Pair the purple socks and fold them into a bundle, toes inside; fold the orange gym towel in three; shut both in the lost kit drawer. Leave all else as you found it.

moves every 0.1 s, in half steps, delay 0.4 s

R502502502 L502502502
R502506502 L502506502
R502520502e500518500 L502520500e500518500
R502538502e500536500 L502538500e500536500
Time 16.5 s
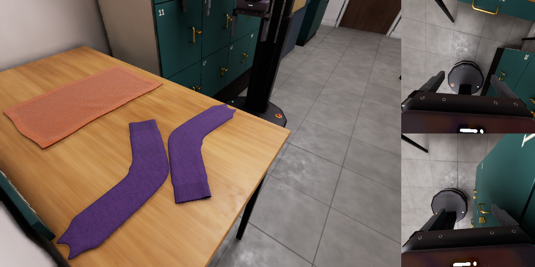C543 R491562532500600500412500548110e547515601 L543569470500600500412500548110e621516516

R500548500e500544500 L500548502e500544500
R500548500e502542498 L500548502e500542500
R502544502e500540500 L500542500e500540500
R502530502e496540504 L502530500e500540500
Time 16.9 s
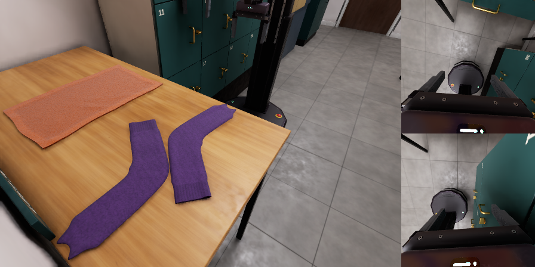C543 R491566532500600500412500548110e547516600 L543572470500600500412500548110e621517516

R502514502e494526502 L502514502e500526500
hold
hold
hold
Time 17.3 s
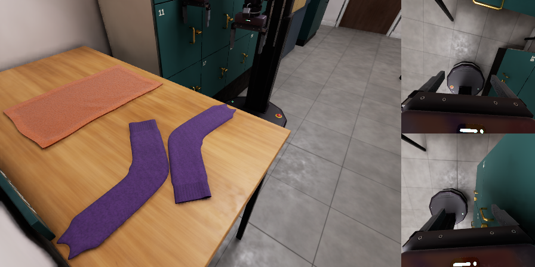C543 R491576532500600500412500548110e547525600 L543582470500600500412500548110e621526516

R502502500
R504500498498504502493 L502502496498502500493
R516492488488520506500 L509498470494516504500
R531482477476540509486 L518494441490532508486
R545474471472558505500 L528492423486544510500
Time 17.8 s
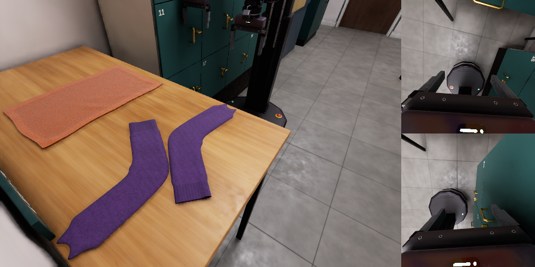C543 R491576532500600500412500548110e546528601 L543583470500600500412500548110e621530516

R549472471472568499486 L533490415482552511484
R549476473476570491500 L536486417480558511500
R549480475481570481493 L538484425480560511493
R549484477487568472500 L540484435478564511500
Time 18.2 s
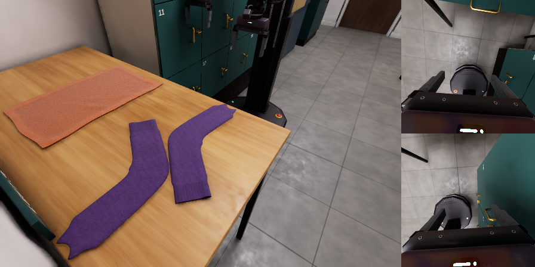C543 R494574529496600491421502561103e551527603 L544582464497600496419500559104e622530515

R551488478491566468492 L544484443476568511493
R551490478497566464500 L545484455476570511500
R549490479501566462493 L545484469474570509493
R545490479505564460500 L541484481472572505500e516500498
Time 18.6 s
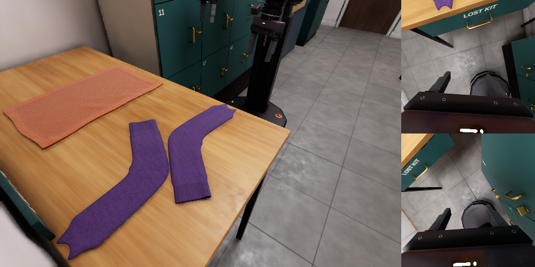C543 R504568523494597477464519591082e558525605 L552579446485598487451504587081e626530513

R545492481509562460493 L540484491472572503493e522500489
R543492481515562460500 L536486499472572505500
R540490483519562461493 L532490509472572503493
R536490487523562463500 L525492517470570501500
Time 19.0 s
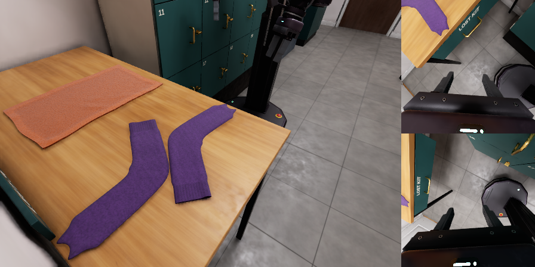C543 R515566517506596474519525595067e555526603 L561575435468593481500520598067e629531515

R532490489527564465493 L519494519470570501493e548496489
R530492491531562471500e477506479 L509496522468570499500e542494489
R528496491533562475494e493506478 L499500522466568497493e540494489
R528506489540562483500e493506476 L487508520464568495500e534494489
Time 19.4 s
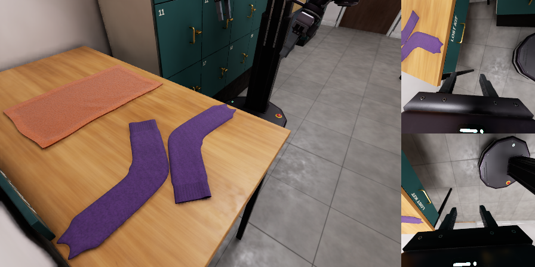C543 R525563513523594476565503576053e547529598 L569572434456588482549540577053e635531512

R528518483544556493500e489504472 L474514515462566491500e524492483
R529544471538532511500e471506461 L460526505461560483500e511492472
R533564457529502527500e452504449 L452536491461552473500e499490460
R531570451515468534500 L457544479465538463500e487486452
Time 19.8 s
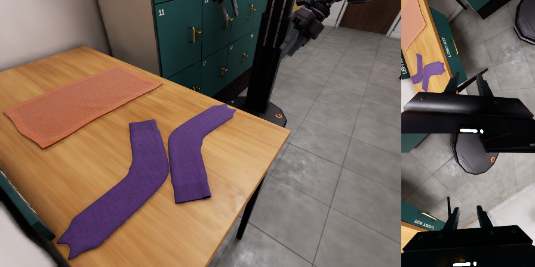C543 R531561510535592484590472535040e541531593 L571570438448584487579553530039e645530510

R526568449503444532500 L469544469471522457500
R525558455497436524500 L487536462475508455500
R523544463496440516500 L503524460479500459500
R517530473496454510500 L511514468485496466500
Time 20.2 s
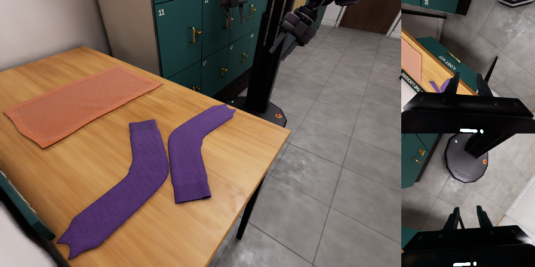C543 R538570503526596503596474504040e535532584 L563576439453587485587543476039e648528504

R510522484498470508500 L511506478489494476500
R506512494498484504500 L506502490494496488500
hold
L502500502
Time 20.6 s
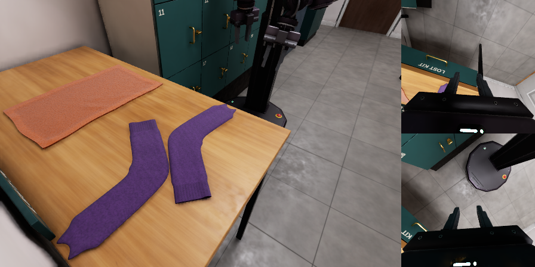C543 R543582493504599511589491545040e532531574 L559584431481594472592507462039e643523492

hold
hold
hold
L500502504
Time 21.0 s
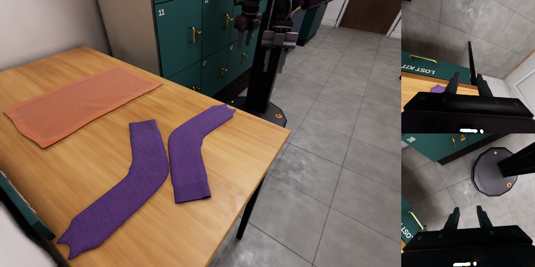C543 R544585491499599510582495558040e532531572 L561584428493594466593494464039e640521488

hold
L500502504
R500502502
hold
hold
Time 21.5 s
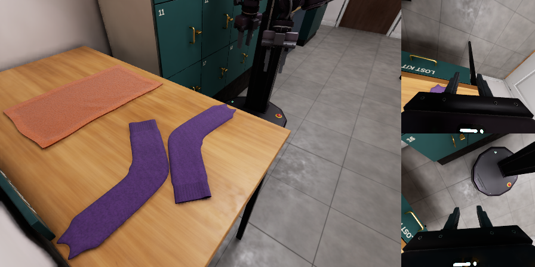C543 R544585491499599510582495557040e532531572 L561584428493594466593495464039e641522488

B501500500
B504500499
B508501498
B513501496
B518502495
B522502494
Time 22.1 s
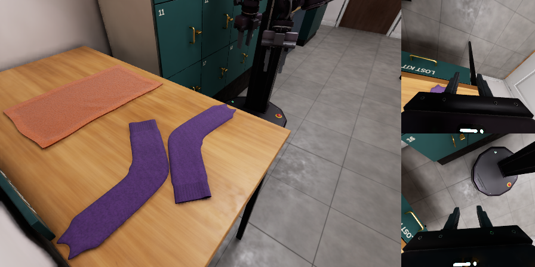C543 R544585491499599510582495557040e532531572 L561584428492594466593495464039e641522488

B525502494
B529502493
B533503491
B536503490
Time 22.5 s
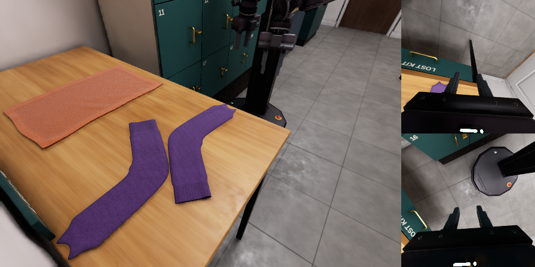C543 R541585485499599510582495556040e530531567 L557584422492594466593495463039e638522483

B539503490
B542503489
B545504488
B548504487
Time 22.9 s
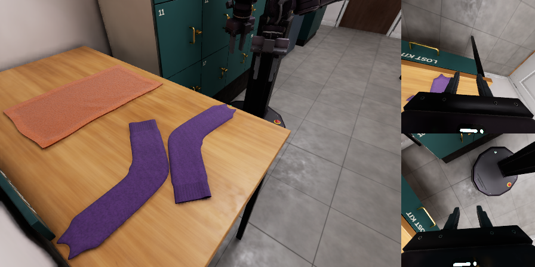C543 R533585475499599510584495554040e525531557 L547584411491594467592495461039e630522470

B550504487
B551504487
B552504486
B554504485
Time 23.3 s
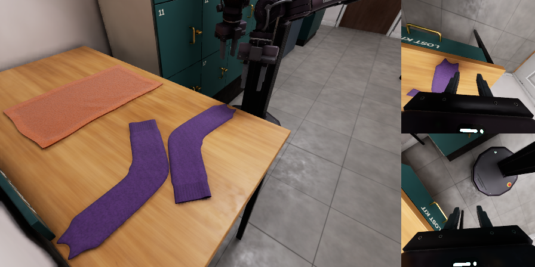C543 R522585459500599510586495551040e517531543 L534584395490594467590495458039e619522452

B555504485
B555504486
B555504486
B555505485
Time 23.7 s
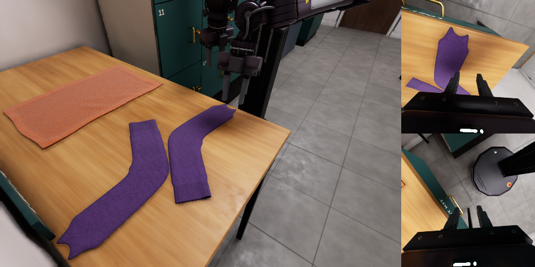C543 R508585442500599510588495548040e506531526 L517584377489594468589495454039e605522431

B555505485
B554504486
B552504487
B550504487
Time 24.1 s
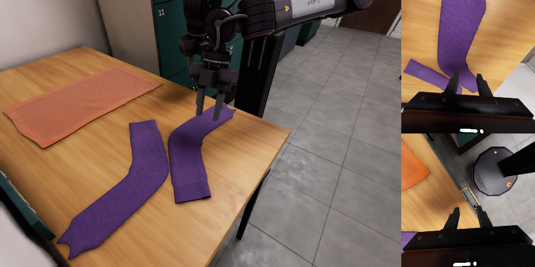C543 R492585423501599510590495544040e494531507 L498585359487594468586495450039e589522408

B548504487
B546503487
B544503488
B541503489
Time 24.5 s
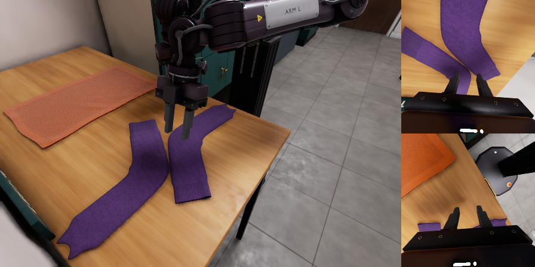C543 R476585406501599510592495540040e482531490 L479585342486594469584495446039e572522387

B538503490
B534503491
B531503492
B527502493
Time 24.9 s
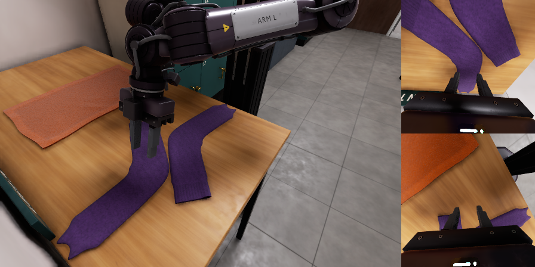C543 R461585393501599510593495536040e470531476 L463585328485594469582495443039e556522369

B523502494
B519502495
B515502496
B510501497
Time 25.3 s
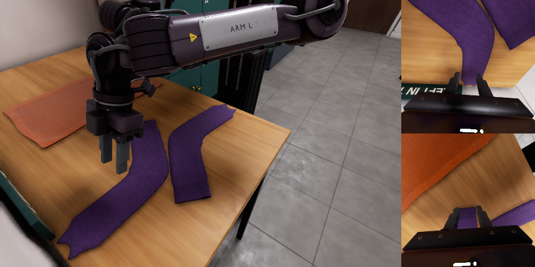C543 R451585383502599510594495534040e461531465 L450585318484594470580495441039e544522356

B506500499
hold
hold
hold
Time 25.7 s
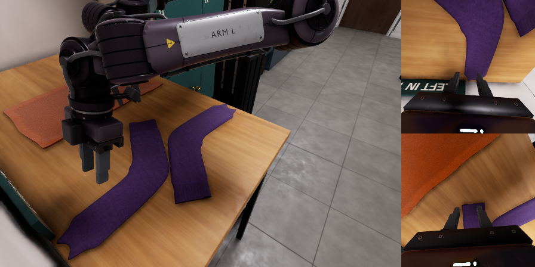C543 R445585378502599510594495532040e456531460 L443585313483594470580495440039e537522349

hold
hold
R504522492 L487522480
R507540482500498500500 L477540459500498500500
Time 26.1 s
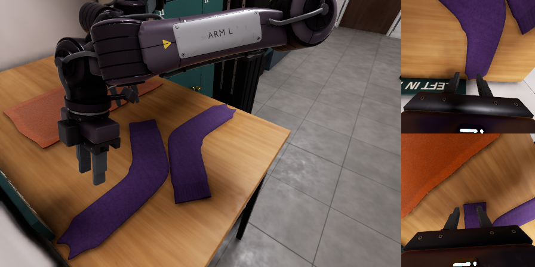C543 R444585378502599510594495532040e455531459 L443585313483594470580495440039e536522348

R507548476 L472546449
R505550476500498500500 L473548451500498500500
R505554482 L477554463
R506558488498498500500 L485556474498498502500
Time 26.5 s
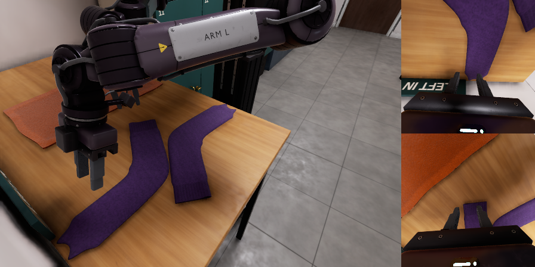C543 R445588376502599510594495533040e456531458 L441588310484594470580495440039e534521347

R504548496 L494546486
R502534500 L498532496
R500516502 L500516502500500500500
R500516502
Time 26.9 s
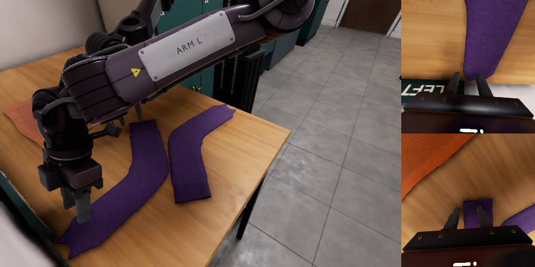C543 R446599371502599511594494534040e461530451 L435599299484594470581495441039e523516343

L502516502
hold
R502516502502500498487 L502516502500500498488
R506514504 L506514500
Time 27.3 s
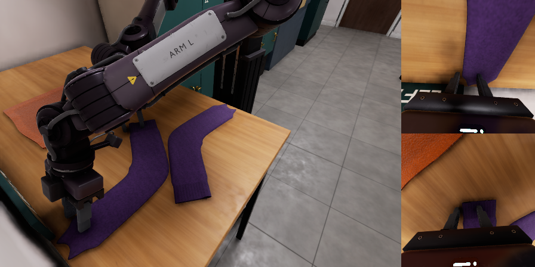C543 R446604371501600509594496534040e464530448 L435603298484594469581495442039e518514344

R512514506502498498473 L512514496500500498474
R516512508 L516512492
R518510509502500498470 L520510489500500498460
R512510510 L518508491
R512510510 L512508496
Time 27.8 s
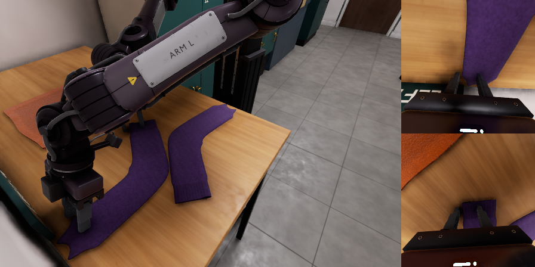C543 R446604371501600509594496534040e464530449 L435603298483594469581495442039e519514343

L508508500
hold
hold
R504482508486504504500 L506482508504492504500
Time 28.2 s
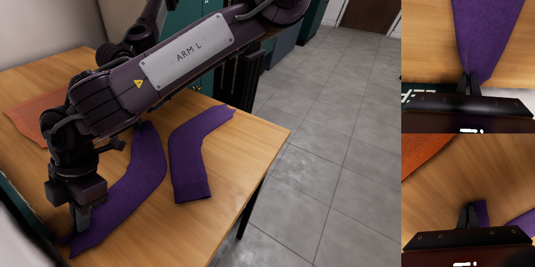C543 R449603371502600509594495534004e465530450 L437603296484594469581495441003e521515342

R500452510470506509500 L506452516506484508500e536518509
R490428514462502511500 L509428526508476514500
R477422519464496513500 L515424536510468516500
R459430523474486513500 L523432537510458516500
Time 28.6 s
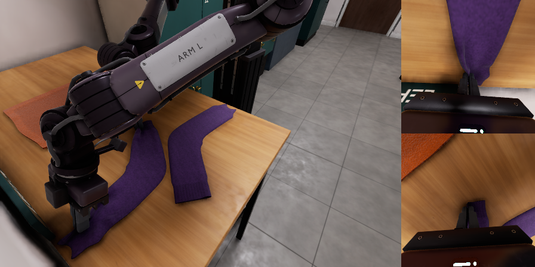C543 R450603371502600509594495534004e465530450 L438603296483594469581495441003e522515342

R445442528486476514500 L529444541510452516500
R437450532494470514500 L533452545512450516500
R437454534496468514500 L535456547512448514500
R443460532496470512500 L533462543510452512500
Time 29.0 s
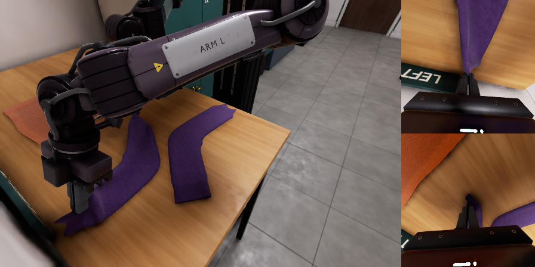C543 R447590374494599485594511532004e468532468 L440589301480594472590506456002e531520346

R449466528498474512500 L529466539508458512500
R461474519498480510500 L523474529506468510500
R472484513498486506500 L515484520504478506500
R486492506 L508494510502488502500
